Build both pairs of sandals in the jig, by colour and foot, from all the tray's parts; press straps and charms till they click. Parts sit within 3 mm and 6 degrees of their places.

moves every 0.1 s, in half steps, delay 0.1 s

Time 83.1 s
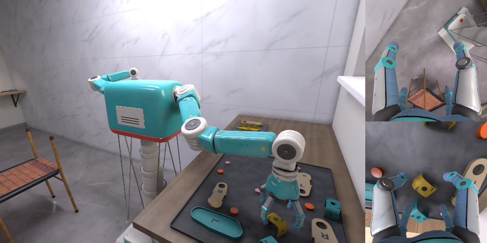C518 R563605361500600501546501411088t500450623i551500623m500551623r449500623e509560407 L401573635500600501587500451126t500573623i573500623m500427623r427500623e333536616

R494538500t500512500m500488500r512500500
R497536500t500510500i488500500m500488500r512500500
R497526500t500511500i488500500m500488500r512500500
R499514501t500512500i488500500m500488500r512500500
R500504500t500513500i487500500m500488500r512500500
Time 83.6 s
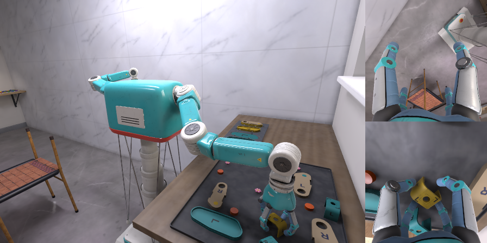C518 R562614361500600501546501411054t500467623i534500624m500535623r466500623e508564408 L401573635500600501587500451126t500573623i573500623m500427623r427500623e333536616

Ri488500500m500490500r512500500
Rt500506497i493500497m500490496r507500497
Rt500512494i487500493m500480491r513500493
Rt500518491i482500489m500472487r518500490
Rt500518492i486500492m500474489r514500493
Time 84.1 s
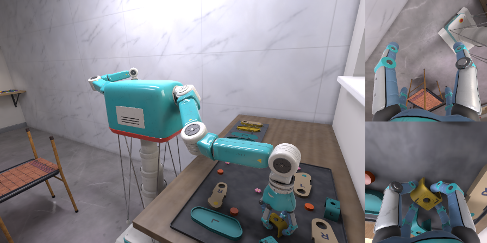C518 R562614361500600501546501411046t500471623i515500618m500531623r485500618e508564408 L401573635500600501587500451126t500573623i573500623m500427623r427500623e333536616

R500498500t500520492i490500496m500473489r510500496
Ri497500500r504500499
hold
hold
hold
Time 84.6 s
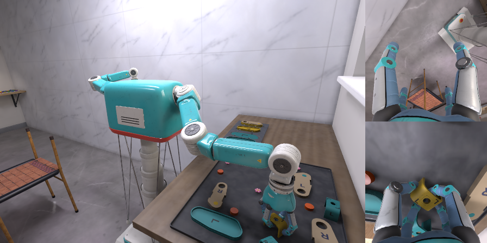C518 R562614361500600501546501411046t500471623i511500617m500531623r490500616e508564408 L401573635500600501587500451126t500573623i573500623m500427623r427500623e333536616

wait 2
R502476504
R504452511500498500500
R509438532500492500500
R518436558500484500500
R527456588500474500500
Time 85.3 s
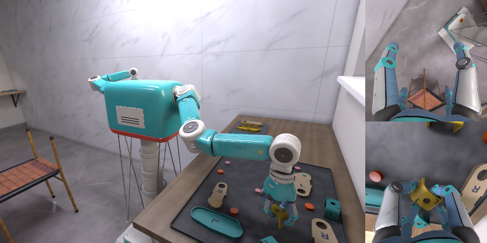C518 R563606364500600500549500413046t500471623i511500617m500531623r490500616e507562407 L401573635500600501587500451126t500573623i573500623m500427623r427500623e333536616

R535482611500468500500
R539496625500464500500
R541498629501462501500
R539498631503462500500
R541498632503462500500
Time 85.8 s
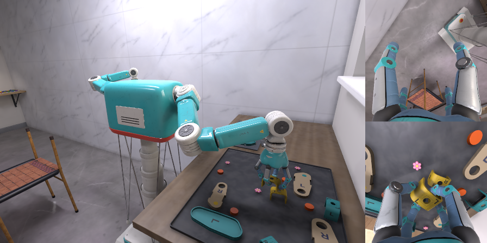C518 R571600394500600499572500431046t500471623i511500617m500531623r490500616e504566408 L401573635500600501587500451126t500573623i573500623m500427623r427500623e333536616

R541498632500462500500
R541498632500462500500
R542498631503462500500e560498505
R541498629503462500500e568486504
R539498628501462501500e579490511
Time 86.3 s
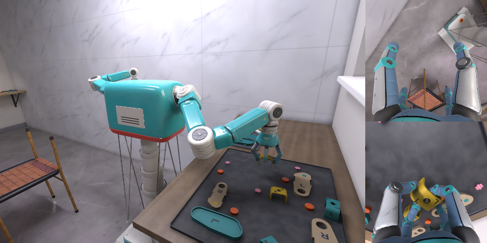C518 R582600433500600500593500464046t500471623i511500617m500531623r490500616e519568411 L401573635500600501587500451126t500573623i573500623m500427623r427500623e333536616

R539498631500462500500e589476514
R541498632501462499500e598466522
R538498629503462500500
R539496628503462500500e603476546
R541496629501462499500e607452554
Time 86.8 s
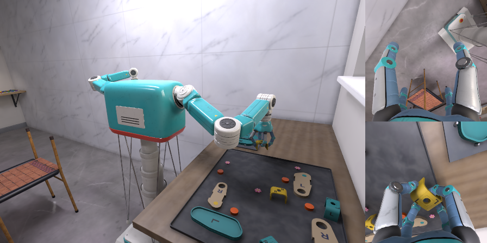C518 R591600465500600500600500495046t500471623i511500617m500531623r490500616e540563417 L401573635500600501587500451126t500573623i573500623m500427623r427500623e333536616

R539498625500464500500e600448559
R537498621500466500500e592466571
R537498621503464500500e587474585
R539496625503462500500e582462594
R534496613501468499500e568454589
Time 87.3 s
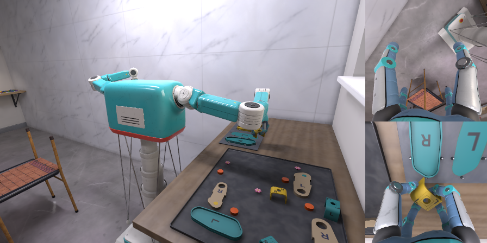C518 R600600499500600500596501529046t500471623i511500617m500531623r490500616e566552436 L401573635500600501587500451126t500573623i573500623m500427623r427500623e333536616

R528496592501474499500e552466578 Le500500500
R525498578501478501500e540492570 Le500500500
R526496576503478500500e534518570
R526498585501474499500e533536580
R527500590500472500500e530548590
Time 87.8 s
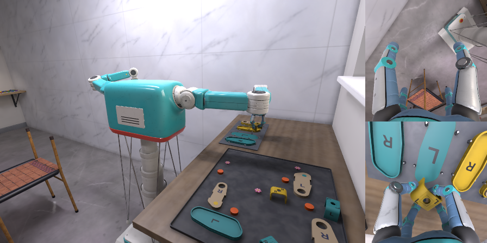C518 R608600527500600500584500554046t500471623i511500617m500531623r490500616e581549463 L401573635500600501587500451126t500573623i573500623m500427623r427500623e333535616

R530498602500470500500i496501498r502501499
R534496618501466499500
R536498625501464499500
R536502625501464499500
R531512607501468499500
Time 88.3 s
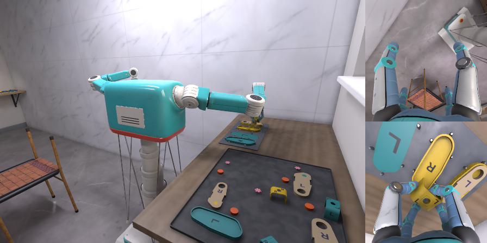C518 R615600554499600500566501575046t500471623i510500617m500531623r489500617e585558489 L401573635500600501587500451126t500573623i573500623m500427623r427500623e333535616

R525524583501476499500
R517526553501484499500
R509518526501492499500
R503506508
hold
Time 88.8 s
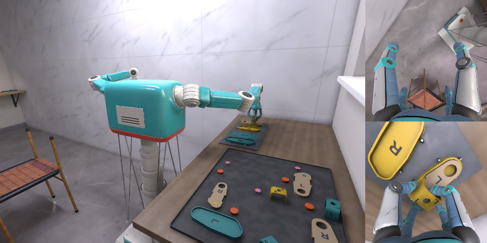C518 R620606575500600500550500587046t500471623i510500617m500531623r489500617e581558514 L401573635500600501587500451126t500573623i573500623m500427623r427500623e333535616

hold
hold
Ri498501499r503501499
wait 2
R499498499494500492500
R499500501488500484500
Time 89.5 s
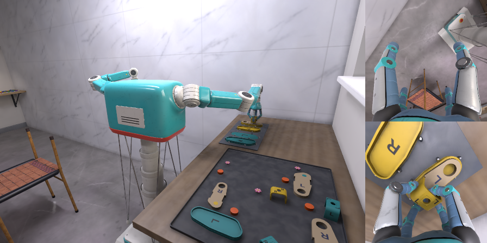C518 R621606575502600498550500587046t500471623i510500617m500531623r490500617e581559514 L401573635500600501587500451126t500573623i573500623m500427623r427500623e333535616

R497502503487500481500
R496504502492500485500
R496508499494500492500
R499506499i498501499r503501498
R496502502501500501500
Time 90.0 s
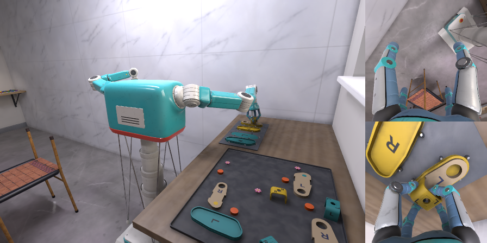C518 R620608575513599491550501586046t500471623i510500617m500531623r490500617e581559514 L401573635500600501587500451126t500573623i573500623m500427623r427500623e333535616

R495500503503500505500
R499500499508500512500
R503500497512500516500
R504504496511500515500i497501498r502501499
R504506496508500512500
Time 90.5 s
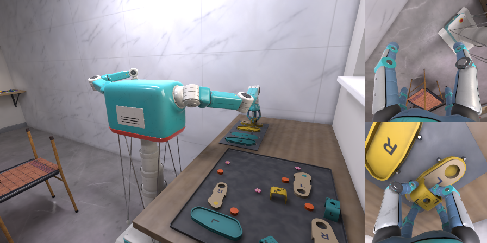C518 R620609575503600498550501586046t500471623i511500617m500531623r490500616e581560514 L401573635500600501587500451126t500573623i573500623m500427623r427500623e333535616

R503506497
R503504497
Ri498501499r504500498
R499498499
hold
hold
